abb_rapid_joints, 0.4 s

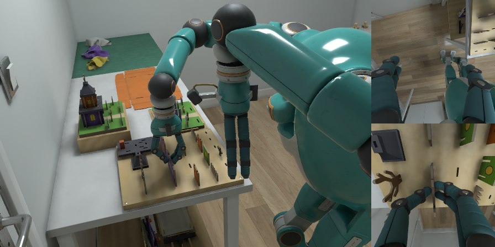R joints 117 34 -91 87 -80 75 62, 491 21 60, 0 1 -100, -97 -24 -1, 5, tips 0 -12 145, 12 10 147, -12 10 147. L joints 92 101 -34 127 -57 107 -32, 329 308 272, 0 0 -100, 0 -100 0, 126, tips 0 75 145, 12 -74 147, -12 -74 147. Torso joints 426. Base. Camera 392 857 631, 4 -88 -48, -100 -1 -7
T_ROB_R: MoveAbsJ [116.7,34.1,-91.1,87.2,-79.8,75.0,61.9], vmax, fine, tool0;
T_ROB_R: g_MoveTo 5.5;
T_ROB_R: Set_thumb [0.0,-12.1,145.3];
T_ROB_R: Set_index [11.5,10.4,146.9];
T_ROB_R: Set_middle [-11.5,10.5,146.7];
T_ROB_L: MoveAbsJ [91.5,100.7,-34.2,126.6,-57.4,107.0,-31.6], vmax, fine, tool0;
T_ROB_L: g_MoveTo 126.1;
T_ROB_L: Set_thumb [0.0,75.1,145.4];
T_ROB_L: Set_index [11.5,-74.0,146.6];
T_ROB_L: Set_middle [-11.5,-74.0,146.6];
Set_torso [426.0];
Set_base [0.0,0.0,0.0];

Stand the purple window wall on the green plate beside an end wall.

T_ROB_R: g_MoveTo 0.0;
T_ROB_R: Set_thumb [0.0,-6.4,143.7];
T_ROB_R: Set_index [11.5,4.1,145.4];
T_ROB_R: Set_middle [-11.5,5.6,145.0];
Set_base [-0.1,-0.2,0.0];
